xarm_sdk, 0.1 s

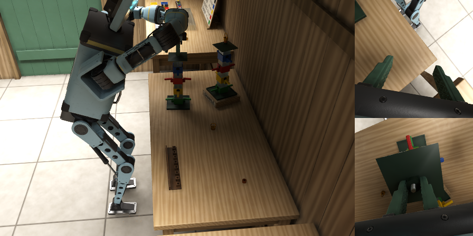R 418 73 1105, 0 0 -100, 10 99 0, 23. L 339 395 973, -33 -28 -90, -63 77 -1, 72. Base. Camera 287 -1628 1968, 6 79 -61, 100 -8 -1
right.set_servo_cartesian([417.8, 73.3, 1104.8, -180.0, -0.3, 174.1])
right.set_gripper_position(179)
left.set_servo_cartesian([339.4, 395.2, 973.2, -179.5, -25.9, -140.8])
left.set_gripper_position(559)
base.move(0.0, 0.0, 0.0)

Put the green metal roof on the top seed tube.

right.set_servo_cartesian([417.8, 73.4, 1103.5, -180.0, -0.3, 174.1])
right.set_gripper_position(0)
left.set_servo_cartesian([339.3, 395.1, 972.8, -179.5, -25.9, -140.8])
